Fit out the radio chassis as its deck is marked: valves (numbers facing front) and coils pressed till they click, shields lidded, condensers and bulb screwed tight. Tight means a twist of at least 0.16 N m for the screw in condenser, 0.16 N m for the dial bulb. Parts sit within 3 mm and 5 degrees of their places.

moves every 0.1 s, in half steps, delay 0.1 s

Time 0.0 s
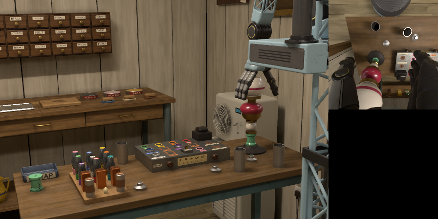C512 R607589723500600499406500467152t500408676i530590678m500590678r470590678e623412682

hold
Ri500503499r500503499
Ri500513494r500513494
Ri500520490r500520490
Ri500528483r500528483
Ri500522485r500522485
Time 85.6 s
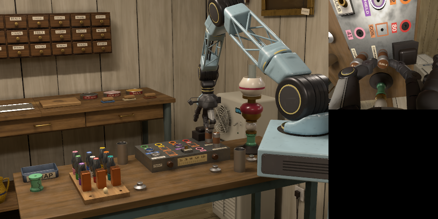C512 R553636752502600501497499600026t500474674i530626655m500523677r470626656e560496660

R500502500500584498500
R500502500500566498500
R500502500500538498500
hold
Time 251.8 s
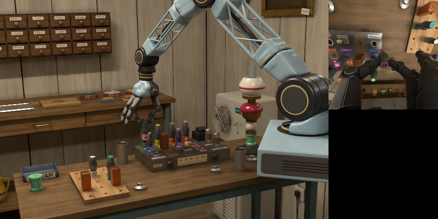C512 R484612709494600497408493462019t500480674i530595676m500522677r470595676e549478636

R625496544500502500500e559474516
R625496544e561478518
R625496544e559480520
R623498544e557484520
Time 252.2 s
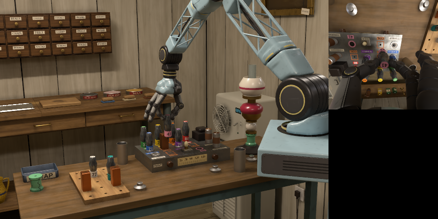C512 R509611718493600498407493463019t500480674i530595676m500522677r470595676e561473639

R623502544e556490522
R613522539e548502529
R596540534e536512534
R574556525e525522538
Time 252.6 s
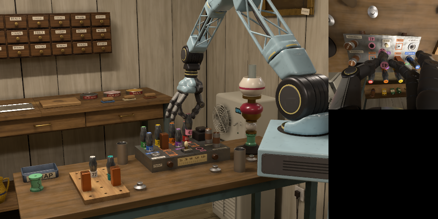C512 R532615726493600497408493463019t500480674i530595676m500522677r470595676e571473645

R555560518500500500500e516524535
R533548510
R514530505
R504514502
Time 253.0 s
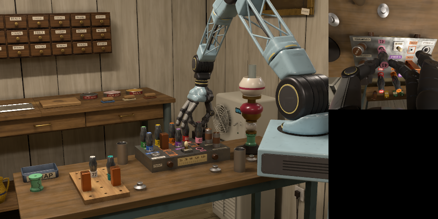C512 R540625729493600497408492463019t500480674i530595676m500522677r470595676e574477651

R502506500
hold
hold
hold
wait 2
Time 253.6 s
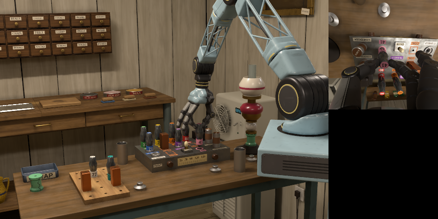C512 R540626729493600497408493463019t500480674i530595676m500522677r470595676e574478651

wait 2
R500504498
R500508496
R500510496498502500500
R500506498
R500508500
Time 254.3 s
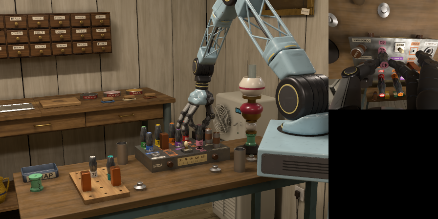C512 R540628729493600497407492464019t500480674i530595676m500522677r470595676e573478652

R500510500
R500510500
hold
hold
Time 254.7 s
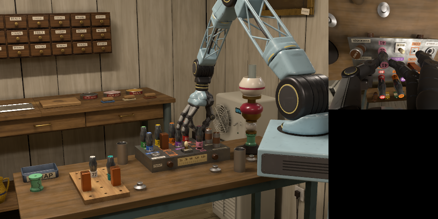C512 R540629729493600497407492464019t500480674i530595676m500522677r470595676e573479652

R500510500
R500518500
R500524498
R500524498
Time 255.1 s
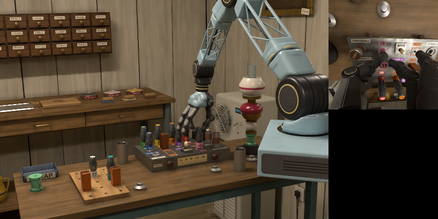C512 R540631729493600497407492464019t500480674i530595676m500523677r470595676e573480653

R500526498t500538478m500441458
R500528500500500500500m500441459
hold
R498520498
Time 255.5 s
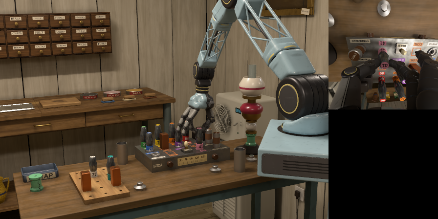C512 R540632729493600497407492464019t500481674i530595676m500523676r470595676e573481654

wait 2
R498512500
R500502500
R500500500
R500496500
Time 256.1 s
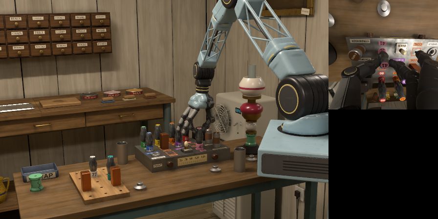C512 R540632729493600497407492464019t500480674i530595676m500523677r470595676e573481654

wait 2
R500498500t500521491m500466485
R500500500t500501500m500499500
Rt500499500m500500501
hold
Rt500500499m500499499
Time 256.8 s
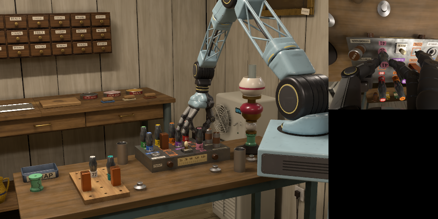C512 R540631729493600497407492464024t500478675i530595676m500525678r470595676e573480654

Rt500499499m500499499
Rt500496500m500503499
Rt500496500
Rm500503499
Rt500497500i500511494m500501500r500511494
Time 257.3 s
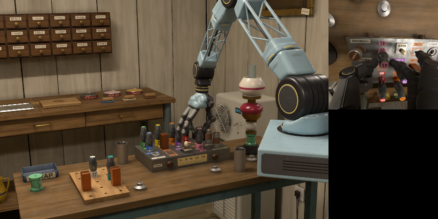C512 R540632729493600497407492464030t500474674i530595676m500528677r470595676e573480654

R500488498t500494501i500517491m500504501r500517491
R498474498t500490501i500517490m500507501r500523486
R487452489t500487501i500516489m500510501r500516489
R470438476t500489501i500513490m500508500r500510492
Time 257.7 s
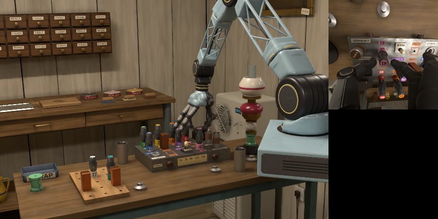C512 R540627728493600497407492464045t500466675i530613666m500534678r470617663e574478651

R443448456i500511491r500505496
R422474437m500503500
R403500424500498500500
R396510419r500505496e441494458
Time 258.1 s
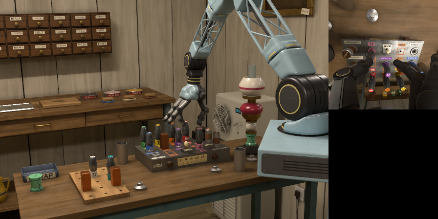C512 R525620717493600497407492463056t500459676i530624657m500539678r470621661e568472642

R394512417r500504496e437498458
R394514415e441500460
R394516417
R396516417
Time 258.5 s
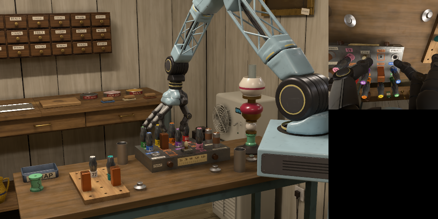C512 R504623700493600497407493463057t500459676i530624657m500539678r470624657e556472634

R394514417500498498500
R394514417
R394514417
R396516417
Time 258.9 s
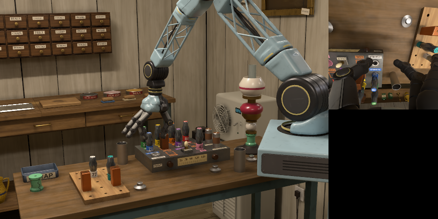C512 R483626683495600497408494462057t500459676i530624657m500539678r470624657e544475626

R394514417
R394514417
R394516417
R394514417
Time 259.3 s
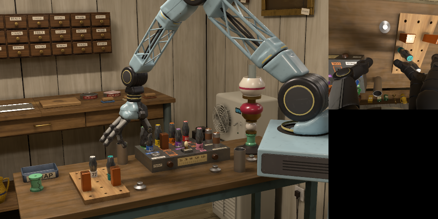C512 R462629666495600497408494462057t500459676i530624657m500539678r470624657e532479617

R396518417e439534450
R396520417
R396524419502498500500
R399524421
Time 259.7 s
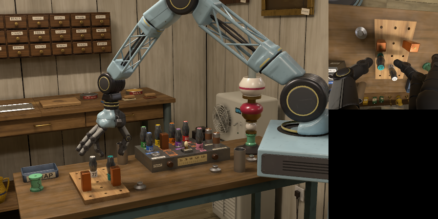C512 R440633649495600498408495462057t500459676i530624657m500539678r470624657e520487607

R411522428
R424520439
R447514457
R464508474
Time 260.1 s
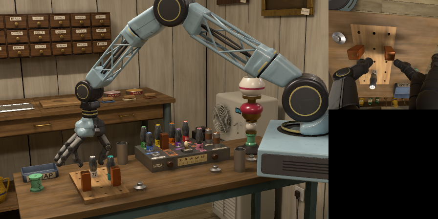C512 R425637636496600498408496461057t500459676i530624657m500539678r470625657e511495600

R483502487
R494500496
hold
hold
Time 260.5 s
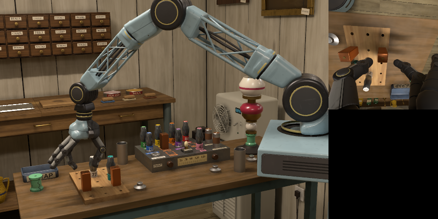C512 R423638634495600498408495461057t500459676i530624657m500539678r470625657e510497599

hold
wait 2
R500514500498500500500t500502500m500498500
R500528500496502498500t500505500m500495500
R500538500
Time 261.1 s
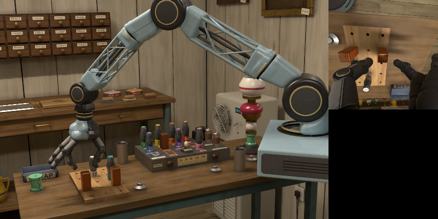C512 R423639634495600497408495461056t500460676i530624657m500539678r470625657e509498601

R500534500t500505500m500495500
R500524498t500505500m500495500
R500518500t500505500m500495500
Rt500505500m500495500
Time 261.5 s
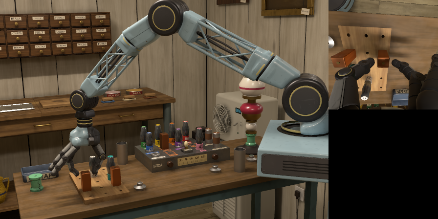C512 R423646634496600496408495462044t500465676i530624657m500532678r470625657e507502602

R500504500t500505500m500495500
Rt500505500m500495500
Rt500505500m500495500
Rt500505500m500495500
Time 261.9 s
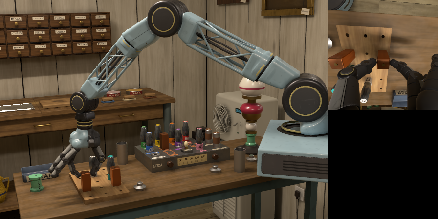C512 R423647634496600496408495462033t500471676i530624657m500527678r470625657e507502602

Rt500507498i500499501m500489497r500499501
Rt500524490i500495504m500464483r500495505
Rt500538480i500493506m500446465r500493506
Rt500542477i500492506m500441459r500493506
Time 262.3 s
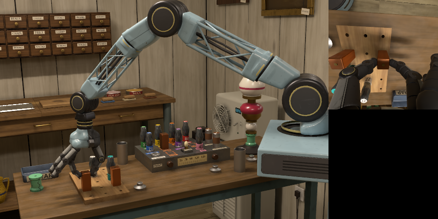C512 R423647634496600496408495462027t500474675i530620660m500524677r470621660e507502602

Rt500542477i500492506m500441459r500492506
Ri500492506r500492506
R500498500i500492505r500492506
R500490500i500492505r500492505
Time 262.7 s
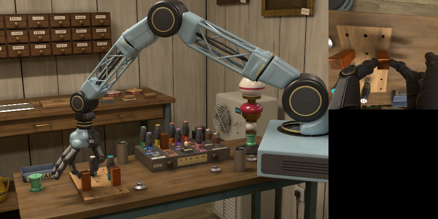C512 R423647634496600496408495462026t500475675i530611667m500524677r470612667e507502602

R500480500i500492505r500492505
R500470500i500492505r500494504
R500468500i500492505r500493504
R500478500i500492504r500495502
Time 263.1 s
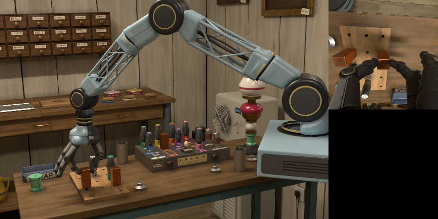C512 R423642634496600496408495462026t500475675i530601673m500524677r470604673e508499601

Rr500498501
Ri500496502r500497501
Rr500496502
hold
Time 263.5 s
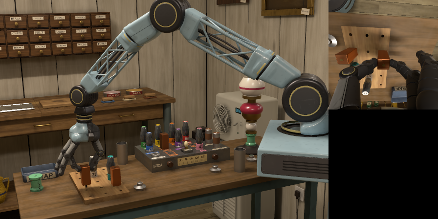C512 R423641634496600496408495462026t500475675i530596676m500524677r470599675e509499601

R504494504
R511484509
R524464522
R539442538
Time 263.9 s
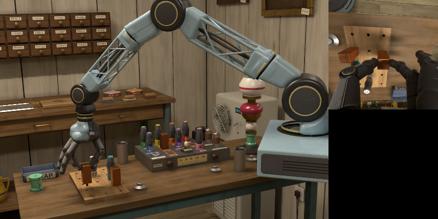C512 R425638636496600496408495462026t500475675i530595676m500524677r470597676e511496602

R551422551
R562410558e557434514
R568414564e561438516
R575426569498500500500e560446522
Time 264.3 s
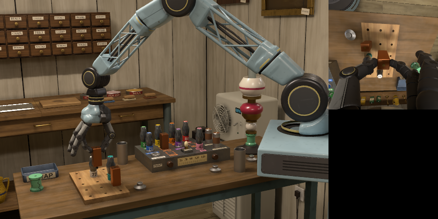C512 R436621647495600497408494462026t500475675i530595676m500524677r470597676e522483605

R581450579
R588476586
R594502590
R594512592
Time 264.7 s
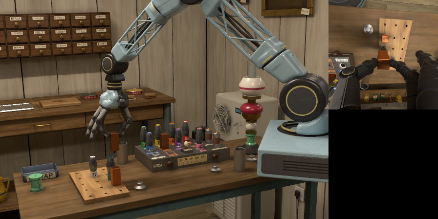C512 R453615664495600496408493462026t500475675i530595676m500524677r470597676e533476613

R594516592
R596518590498500498500
R594518590
R594518590
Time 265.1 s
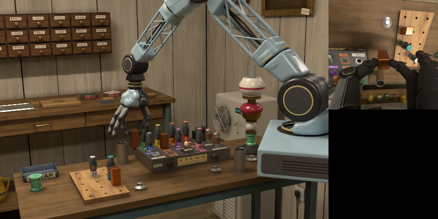C512 R472618683495600494408493462026t500475675i530595676m500524677r470597676e541476624

R594518588
R594518590500500500500e537508550
R594518590e536512552
R592516588e537514552
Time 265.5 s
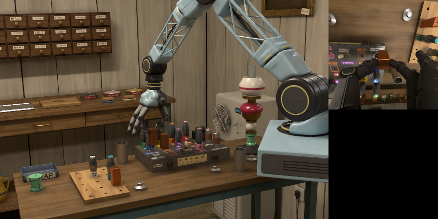C512 R491622701495600494408493462026t500475675i530595676m500524677r470597676e549478635

R581524575e531518550
R562536558500500500500e519526545
R536542536e508526536
R517532519e501520522
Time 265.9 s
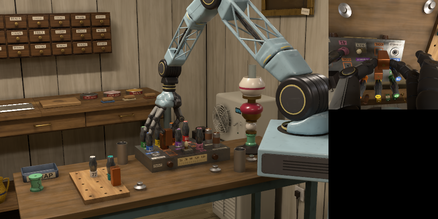C512 R504629714495600493408493462026t500475675i530595676m500524677r470597676e554482644

R506520506e497512510
R502510500e496506504
R500504500e498502500
Re498500500
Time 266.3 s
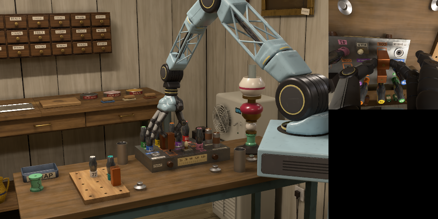C512 R505632715495600494408493462026t500475675i530595676m500524677r470597676e553484646

hold
hold
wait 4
R502504496500500502500
R504508494
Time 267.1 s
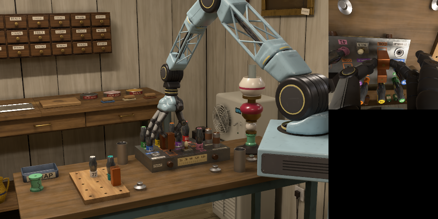C512 R505632715495600494408493462026t500475675i530595676m500524677r470597676e553484646

R504510496500500502500
R500508498
R500510500
R500512500
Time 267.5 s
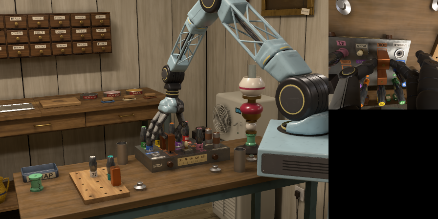C512 R506634714494600494408492462026t500475675i530595676m500524677r470597676e554484646

hold
hold
R500504498
R502498498
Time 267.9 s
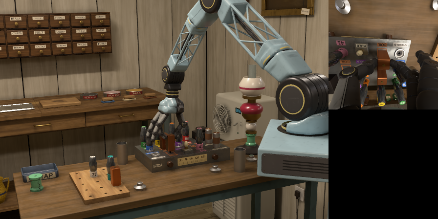C512 R506634714493600494408492462026t500475674i530595676m500525677r470597676e554484647

R500494500
R500492500
hold
hold
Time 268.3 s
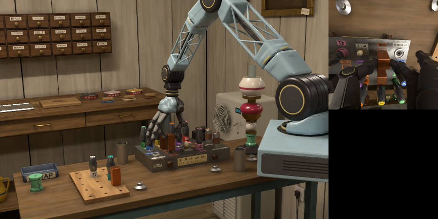C512 R506633714494600494408492462026t500475674i530595676m500525677r470597676e554484646

R502498500
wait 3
Rt500540479i500499500m500440458r500498500
hold
hold
R500504500502504500500
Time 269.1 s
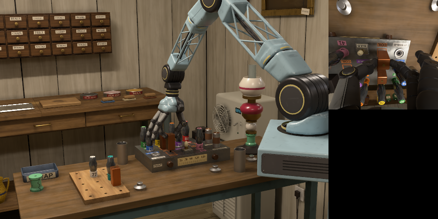C512 R506632714494600494408492462026t500475674i530594677m500524677r470594676e554484646

R500508500502506500500
R500514500500506500500
R500514500
R500510500
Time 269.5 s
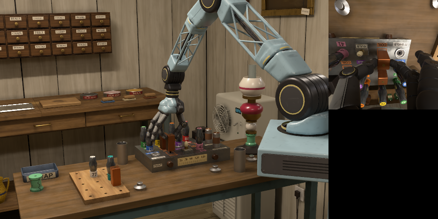C512 R506634714494600495407492465026t500475674i530594677m500524677r470594676e553485647

hold
hold
R500510500
R500520500
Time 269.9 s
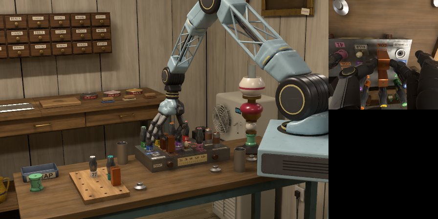C512 R506635714494600495407492465026t500475674i530594677m500524677r470594676e553485647

R500526500
R500526498
R500532498t500540478m500440460
R498536498
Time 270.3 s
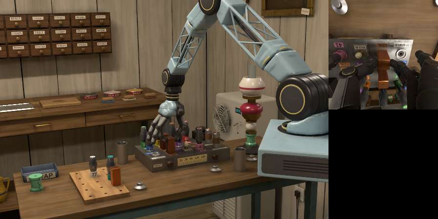C512 R506637714493600495407492465026t500476674i530594677m500525677r470594676e553486648

R498534500
hold
hold
R498520500
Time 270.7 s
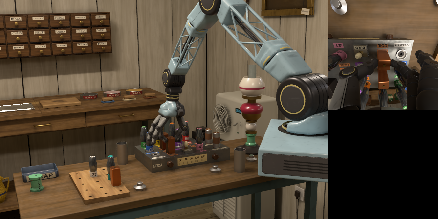C512 R506637714493600495407492465026t500476673i530594677m500525677r470594676e553486648

R498506500
R500500500
R500496500
hold
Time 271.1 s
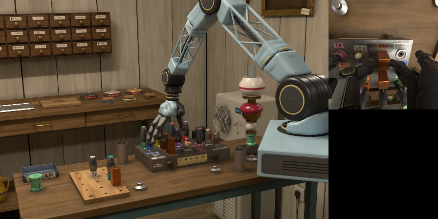C512 R506637714493600495407492465026t500475674i530594677m500525677r470594676e553486648

hold
R500498500t500522492m500465485
R500500500t500501500m500499500
Rt500499500m500500501
Rm500500499
Rt500500499m500499499
